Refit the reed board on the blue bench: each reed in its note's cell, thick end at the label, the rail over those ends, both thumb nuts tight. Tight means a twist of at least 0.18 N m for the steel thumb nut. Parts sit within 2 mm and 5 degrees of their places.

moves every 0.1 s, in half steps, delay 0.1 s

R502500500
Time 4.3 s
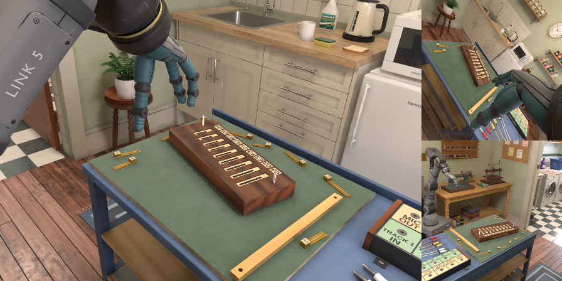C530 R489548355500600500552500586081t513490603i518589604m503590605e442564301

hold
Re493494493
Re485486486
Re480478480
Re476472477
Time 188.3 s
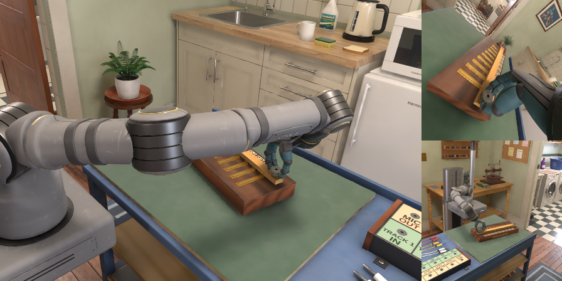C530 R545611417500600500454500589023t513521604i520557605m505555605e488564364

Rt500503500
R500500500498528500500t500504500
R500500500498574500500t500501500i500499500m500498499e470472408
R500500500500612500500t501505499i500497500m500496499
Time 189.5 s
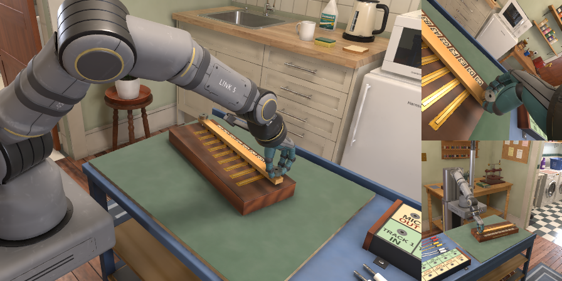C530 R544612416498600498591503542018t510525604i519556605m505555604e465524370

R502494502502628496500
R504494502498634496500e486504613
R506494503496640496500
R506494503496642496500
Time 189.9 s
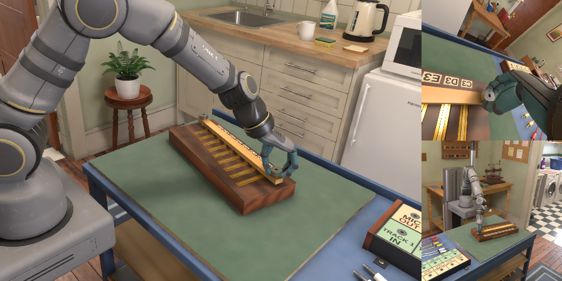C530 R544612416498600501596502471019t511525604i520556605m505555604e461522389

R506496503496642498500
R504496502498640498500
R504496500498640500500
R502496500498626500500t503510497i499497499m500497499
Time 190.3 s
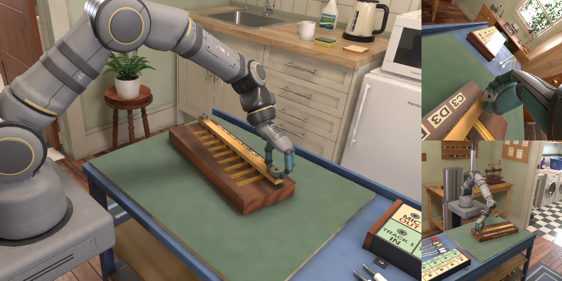C530 R544612416499600501555501416019t511524604i520555605m505554604e467529398

R502498500498588500500t501502500i500499500m500499500
R502498500498550500500t501499500i500501500m500501500
Rt501499500i500502500m500501500
Rt502499500i500503500m500502500
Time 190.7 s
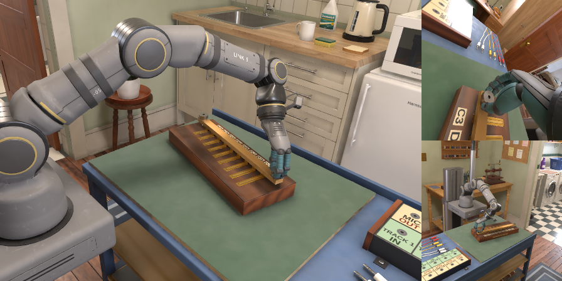C530 R545612416500600500509500400022t509521605i520556605m505555605e474542404

Rt502498500i500504500m500503500
Rt502494500i500506500m500506500
Rt502494500i500504500
Rt502497500m500504500
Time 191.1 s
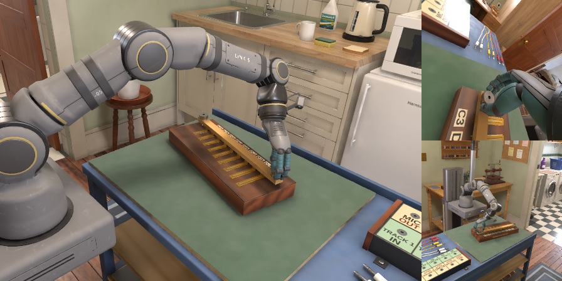C530 R545612416500600500508500400031t511517605i520561605m505560605e475544405

R500498500500486500500
R500498500500448500500e476448479
R500496500500406500500
R500496500500376500500
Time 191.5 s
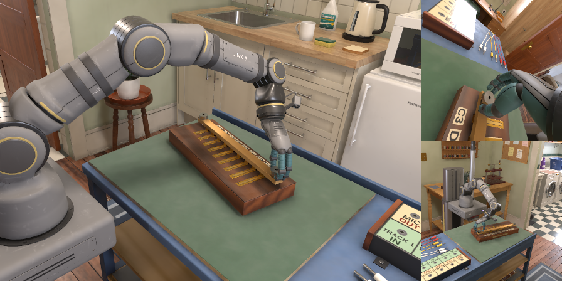C530 R545612416499600500530500404034t513515605i520562605m505562605e472537403

R498496500500362500500
R498498502502360500500
R496500502502358500500
R496500502502360500500
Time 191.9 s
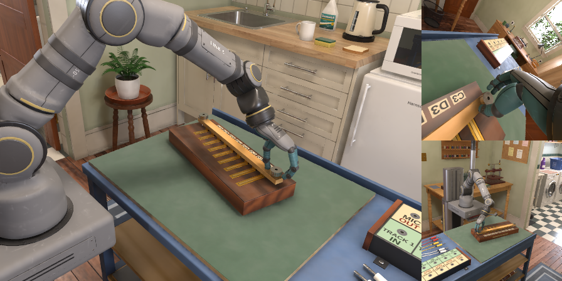C530 R545611416499600500588501453034t513516605i520562605m505562605e462524393

R496502502502362500500e490474406
R498502500502368500500
R500502498502374500500
R502500498502374500500
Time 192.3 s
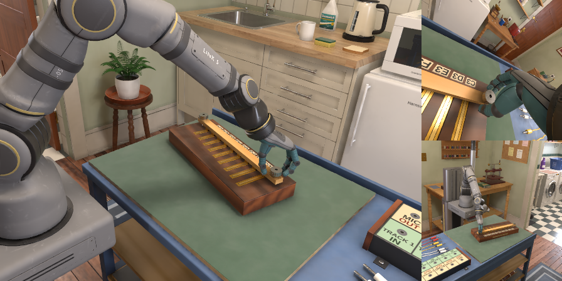C530 R544612417498600498596502527034t513516605i520562605m505562605e463521377

R506494501504370498500
R508486499506366499500
R511482495508362499500t500503500i500499500m501499500
R507486493508360501500t500506500i500496500m501496500
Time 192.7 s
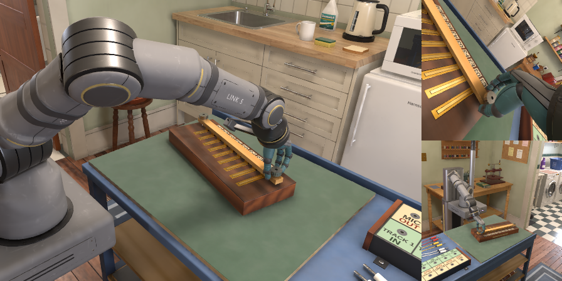C530 R544612417500600497552503585034t513516605i520562605m505562605e474540350

R505496494506358503500t500506500
R500500498504358502500t500505500i500496500m500495500
R500504500502362502500t500505500i500496500m500495500
R498502502502394502500i500496500m500495500
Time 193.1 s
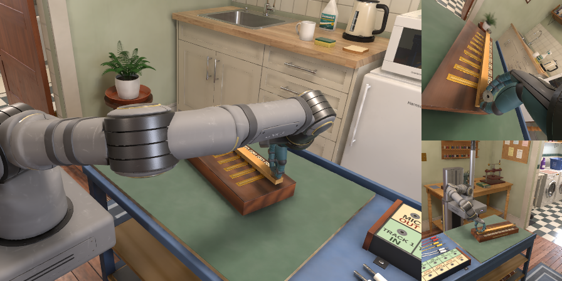C530 R545611416500600499476501597023t513522605i520558605m506557605e485560356

R496502502502438502500t500504500i500501500m499500500
R496500500t500504499i500499500m500499500
R498500498500496500500t500511497i499496499m500497499
R500500500498534500500t502516495i499492498m500492497e487492452
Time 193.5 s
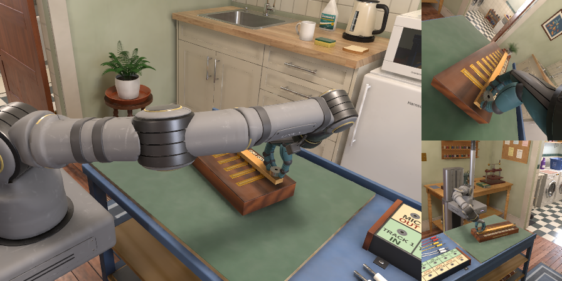C530 R545611416500600500451499587021t513524605i520557605m505556605e488564366

R500502500498578500500
R498500502498616500500t502516495i499491498m500491497
R498500502500634500500m500492497
R498500502502640500500
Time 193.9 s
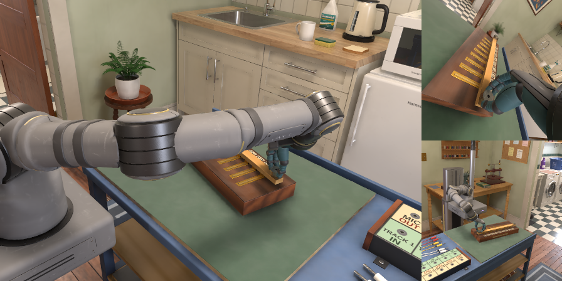C530 R545611416500600498500502600019t513524604i520556605m506555605e482557350

R498502502502640498500
R496504504502638500500
R496508504500638500500
R498506502500632500500e431364672
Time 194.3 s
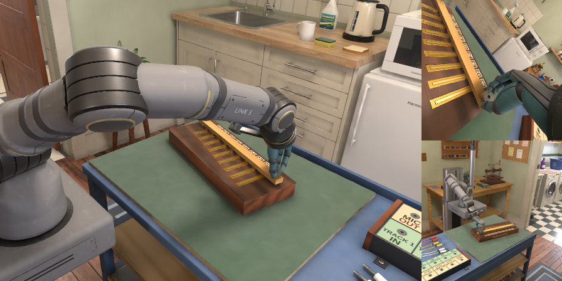C530 R544612416499600499564502577019t511524604i520555605m506555605e473540349

R500502500500624498500
R502498500502620498500t507516495i499494498
R502496500500626498500
R504498500498634498500e486506613
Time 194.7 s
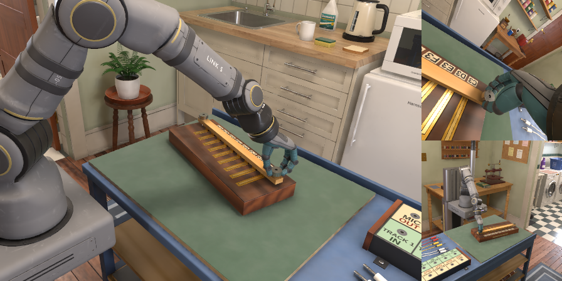C530 R544612416498600501600502509019t512525604i520556605m506555604e461521382

R504498502496640496500
R504498502496640496500
R504498502496640498500
R504500502496640500500
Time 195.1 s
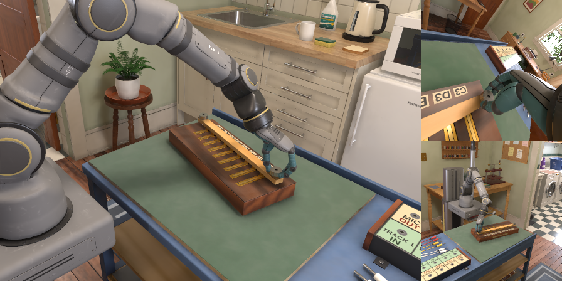C530 R544612416499600501583501444019t513524604i520556605m506554604e462524393

R504500502496640500500m499494499
R502500502498626502500t502511497i499496499m500497499
R502500502498588502500t501502500i500499500m500499500
R500500500498550502500t501499500i500501500m501501499
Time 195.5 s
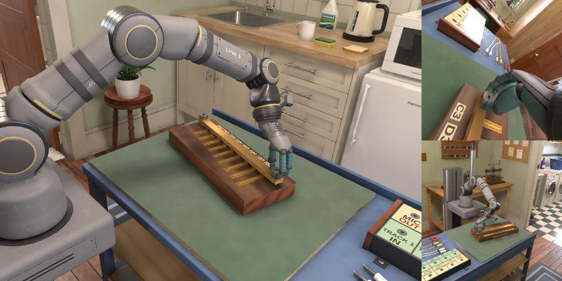C530 R545612416500600501522501402020t512523604i520555605m505554605e471537403

Rt502499500i500502500m500501499
Rt502499500i500503500m500502500
Rt502499500i500504500m500503500
Rt502495499i500505500m500506500
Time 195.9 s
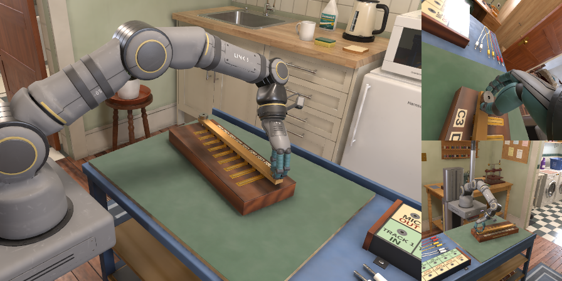C530 R545612416500600500508500400025t512520605i520558605m505557605e474543405

Rm500506500
Rt500496500m500504501
R500500502500486500500t500499501i500502501
R502498500502448500500e476448479
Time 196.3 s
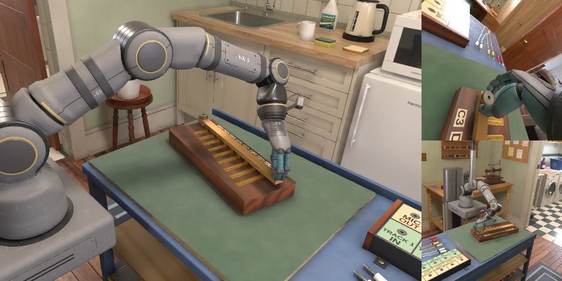C530 R545612416499600500508500400034t513515604i520562605m506562605e474544405

R502496500502406500500t500501500i500501500
R500496500502376500500
R498498502500362500500
R496498502500360500500
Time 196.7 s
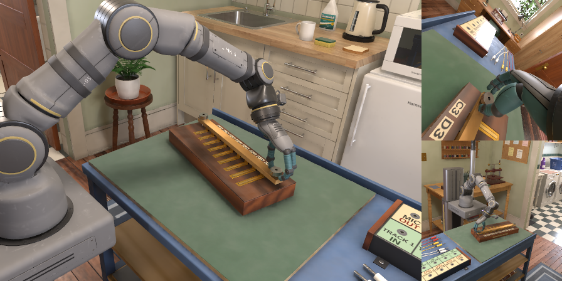C530 R545611416499600500563500422034t513516604i520563605m506562605e466529399

R496500502500358500500
R496500500502360500500e470454420
R496502502502362500500
R498502500502370500500
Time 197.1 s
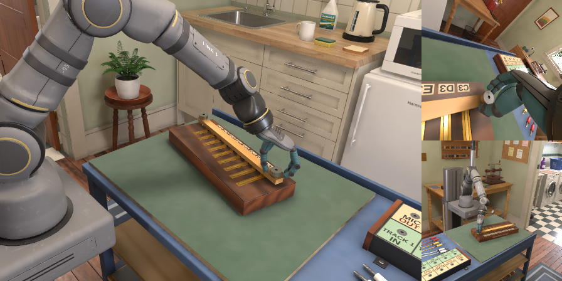C530 R544612416498600499600501491034t513516604i520563605m506562605e460521387

R500502500502378500500
R504500500502380500500
R506494501504376500500
R508486499506370499500e568646314
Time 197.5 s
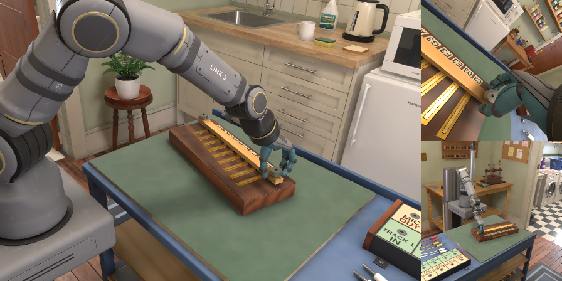C530 R543613417498600497587503550034t513516604i520563605m506562605e465523371

R508484497508364499500m500499500e565668358
R509486493508362501500t499505500i500496500m500495500e566670425
R505494494506360503500m500495500
R502500496504358502500i500496500m500495500
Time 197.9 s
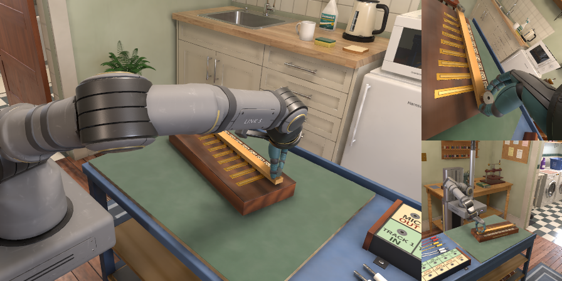C530 R545611417500600498529502596030t513518604i520561605m506560605e476546347

R500502498504358502500t500504500i500496500m500495500
R498502500504386502500t500504500i500496500m500495500
R496502502502430502500t500504500i500498500m500499500
Rt500504500i500501500
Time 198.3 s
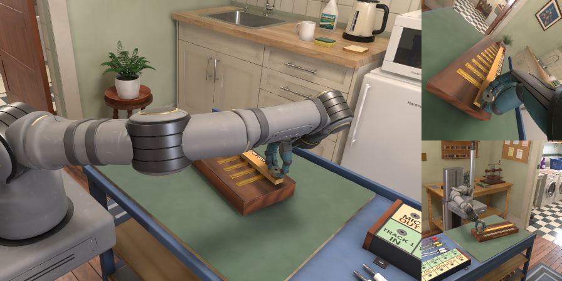C530 R545611417499600501454499589021t512522605i520557605m505555606e488564364

Rt501504499i500498500m500497499
R498500500498524500500t502510497i499495499m500493498
R498502500498570500500t503516495i499492498m500490496
R498502498498610500500e451448378
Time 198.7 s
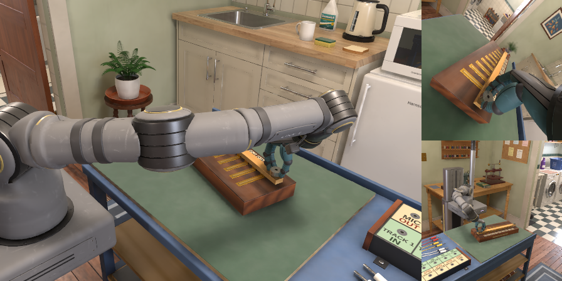C530 R545611417500600500461500592019t512524604i520556605m506554605e487563361

R496500498500632500500t503516495i499493498m499491497
R496500500500640500500
R496502502502642500500
R496504504502642500500
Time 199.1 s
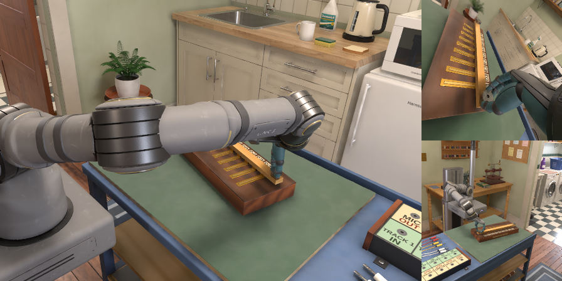C530 R545611416500600498525502597018t512524604i520556605m505553605e480554348

R494506503502640500500
R496506502500636500500
R496504500502628498500
R498500500502622496500e439434675
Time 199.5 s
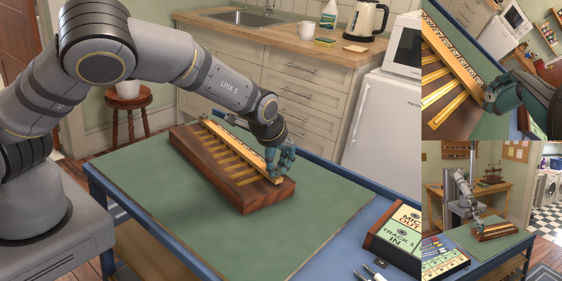C530 R544612416498600498589503545018t510524604i520555605m505553605e466524369

R500496500502626496500
R502496500500634496500
R502496500498640496500
R502498500498642496500t503515496i499493499
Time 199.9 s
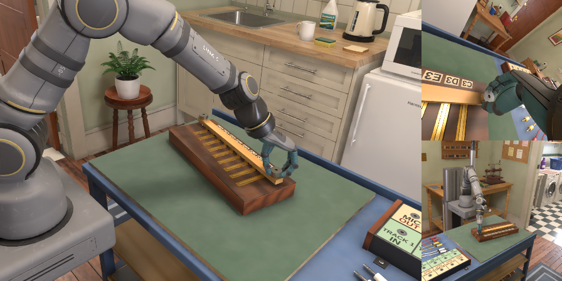C530 R544612416498600500597502475018t511524604i520555605m505553605e461522390

R502498500498642496500
R502500500498642498500e554576562
R502500500498642500500
R500500500500632500500t503512497i500496499m500494498
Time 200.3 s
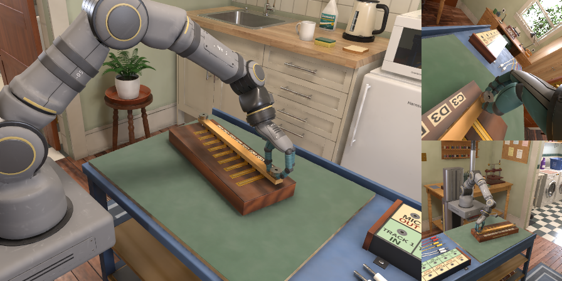C530 R545612416499600500550500414018t509523604i520554605m505553606e468532401

R500500500500598500500t501503499i500499499m500498499
R500500500500558498500t501499500i500501500m500500499
Rt501498500i499501500m500501500
R500500498500510500500t501498500i499502500m500501500
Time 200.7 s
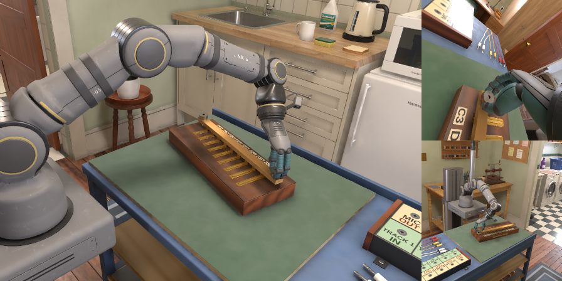C530 R545612417500600500510500400022t509522604i520556605m505556606e474543405

Rt501497500i500502500m500501500
Rt501494500i500506500m500507499
Rt502495500m500508499
Rm500506500
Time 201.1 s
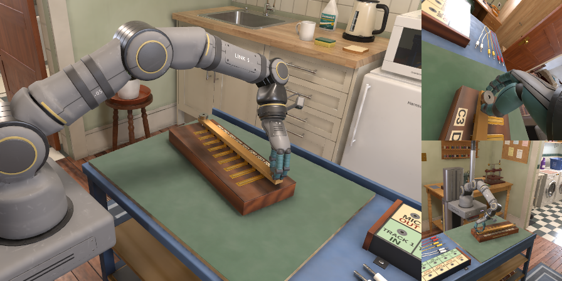C530 R545612417499600500508500400029t510518604i520560605m505559605e474543405

Rt502499500m501502500
hold
hold
R502498498
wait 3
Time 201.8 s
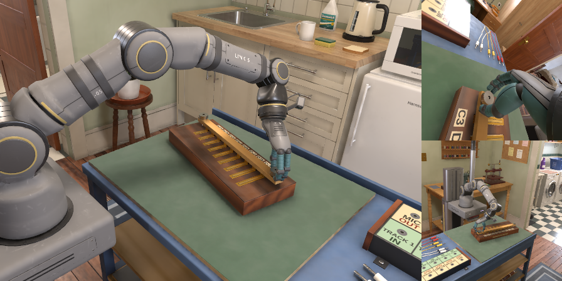C530 R545612416499600500508500400035t512516604i520563605m506563605e475544405

R500500500500494500500
R500498500500456498500
R500498500500414498500
R498496500500378500500
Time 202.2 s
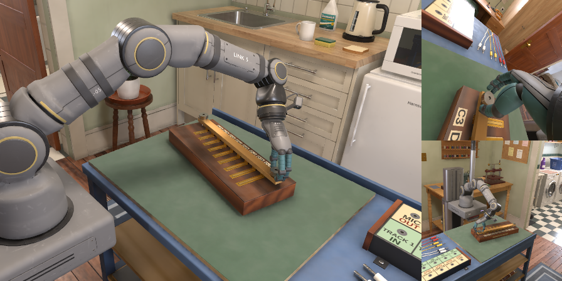C530 R545612416500600500519500402035t512516604i520563605m506563605e474542405

R496498500500364500500
R498498500500360500500e445418434
R498500502502360500500
R498500502502360500500
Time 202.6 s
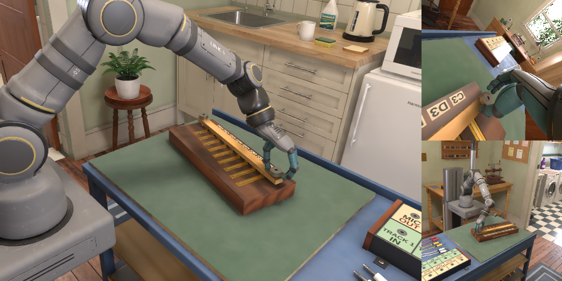C530 R545611416499600500586500450035t512516604i520563605m506563605e462524394

R496500502502360502500
R498500500502368500500
R500502500502376500500
R502502500502380498500e550550330
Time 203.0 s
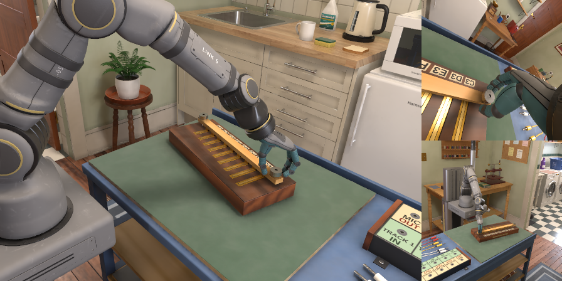C530 R544612416498600499597502523035t512516604i520563605m506563605e462521379

R504498500504378498500
R508488499506372499500
R511482495508366499500
R509484493508362501500t501504501i500495500m500495500
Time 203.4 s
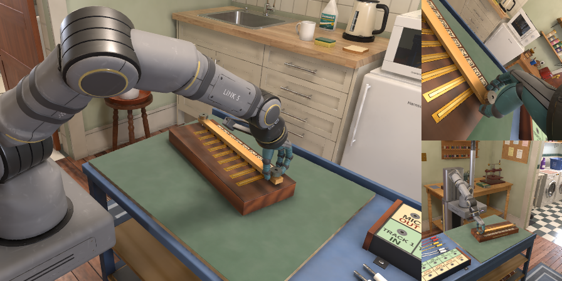C530 R544612417499600497558503581035t512516604i520563605m506563605e473538351

R505492494506360501500
R502498496504360502500t501505500i500495500m500495500
R500502498502358500500t500505500i500495500m500495500
R498502500502378502500t500505500i500495500m500495500
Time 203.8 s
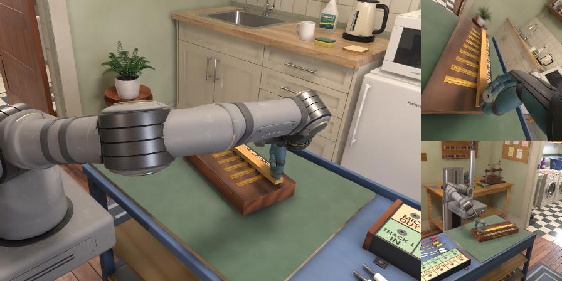C530 R545611416500600499484501599024t513521605i520558606m506557605e484559354

R496502500502420502500t500504500i500499500m500495500
Rt500502500m500501500
R496500498500488500500t501506498i500495499m500498499
R498500498498516500500t502512497i499492498m500495498
